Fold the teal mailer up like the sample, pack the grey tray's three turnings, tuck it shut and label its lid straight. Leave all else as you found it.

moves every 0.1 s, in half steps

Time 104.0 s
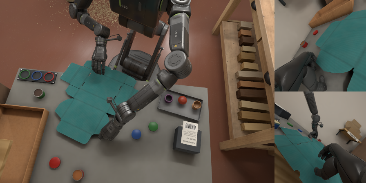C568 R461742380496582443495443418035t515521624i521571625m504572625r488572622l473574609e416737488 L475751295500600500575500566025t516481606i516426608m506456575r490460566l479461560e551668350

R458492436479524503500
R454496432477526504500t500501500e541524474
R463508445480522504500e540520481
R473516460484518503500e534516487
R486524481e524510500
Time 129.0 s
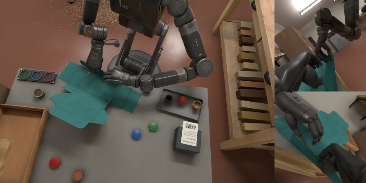C568 R457740382500600500470500405000t516544622i520557625m504556624r488554621l473556609e431741457 L474735368441579518576561478035t513478624i521428625m504428625r488427621l473425609e594711373

L502460485
L508448467499502498500t502499501
L518448445499504496500t502500501
R500500497e492496497 L528456428498508491500t501501500
R501496489e489490488 L538466416495510488500t500501500
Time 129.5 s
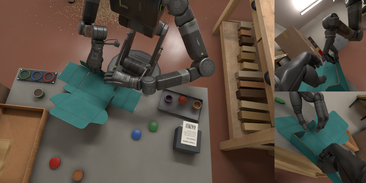C568 R457740382500600500470500404000t516544622i520557625m504556624r488554621l473556609e431740457 L478725358444581518577559475034t516477624i521428625m504428625r488427621l473425609e593706369

R500490479500502497500e487486476 L543470409494512487500t499501500
R502482466499504496500e486480462 L549476410495512486500
R503480458498506494500t501520490i500485493r499499500e482474455 L555482417495512486500
R502476453498506494500e478468450 L569492430494510487500
R503476455498506494500e478464453 L582504445494508487500
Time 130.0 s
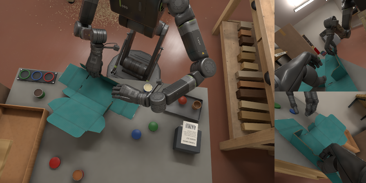C568 R458736373503600499467500406000t515544622i519557624m504555624r487553621l473556609e427735448 L492720337455587520580549465035t515478624i521428625m504428625r488427621l473425609e591698363

R503476458e480464456 L590518454495506488500
R503478460496504495500e481464460 L592526459495504491500
R501484470497504497500e483472472 L587538466498502494500
R500488482497504497500e486480481 L577544473
Re492490491 L554536482
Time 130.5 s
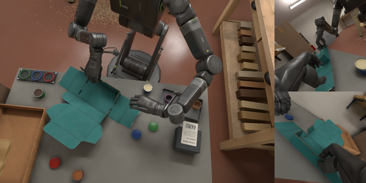C568 R459732364506600497464499407000t515544622i519557624m504555624r487553621l473556609e422727439 L514728327461590519581543461035t515478624i521428625m504428625r488427621l473425609e597696366

L532524491499500498500
R498498501 L514508498
R498498501
hold
L498498501
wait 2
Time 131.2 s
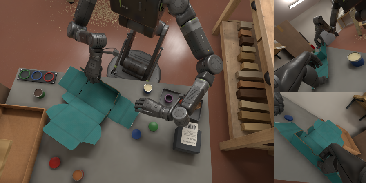C568 R459732363506600497464499407000t515544622i519557624m504555624r487553621l473556609e422727439 L519731325462590518582543461035t515478624i521428625m504428625r488427621l473425609e598696366

hold
R500498506 L498496504
hold
hold
hold
Rt500520490i501484493m501495497 L496510498500504500500
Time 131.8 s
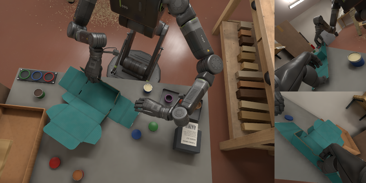C568 R459732364506600497464499407000t515544622i519557624m504555624r487553621l473556609e422727439 L518731325462590518582543461035t515478624i521428625m504428625r488427621l473425609e598696367

L489524494500508500500
L478546487500512500500
L473558484499514498500
L470556489499512498500
L469540501500508500500
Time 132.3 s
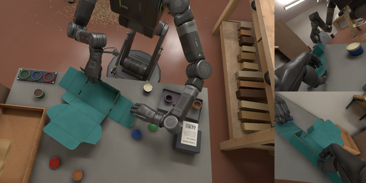C568 R459732364506600497463499407000t516544622i520557625m504555623r487553621l473556609e422727439 L513743322464591522577542453035t515478624i521428625m504428625r488427621l473425609e586701363

R500502503 L470522511500504500500e476506494
R500510503501500502500 L472508517
R500520503503500503500 L479496513
R501526502502500506500 L484492509
R501530502502500506500 L487478506
